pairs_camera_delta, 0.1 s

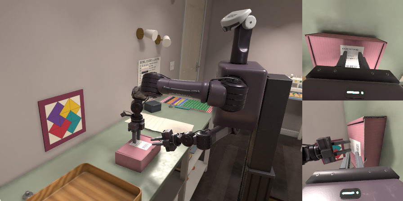R 15 232 1141, -86 17 49, 28 95 16, 16. L -86 229 1191, -3 95 32, 45 -27 85, 35. Base. Camera 1517, 4 -95 -32

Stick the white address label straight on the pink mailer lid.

R: position x=+18 y=-26 z=+26 rotation rx=+0.3 ry=-6.2 rz=-3.3 grip=+40 | L: position x=+26 y=+6 z=-11 rotation rx=+0.0 ry=+0.1 rz=-0.1 | base forward=+0 left=+0 turn_left=+0.0
